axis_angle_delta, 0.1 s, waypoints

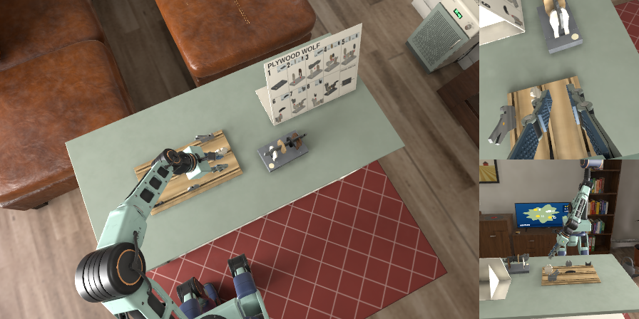R 543 -247 141, 1 -55 -84, -100 -1 0, 30. Base. Camera 270 -198 1153, 24 -11 -96, -43 -90 0

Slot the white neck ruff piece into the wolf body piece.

position: 3.8 0.1 -0.6; rotation: 0.42 -0.57 0.71 0.4
base: 0.0 -0.1 0.0
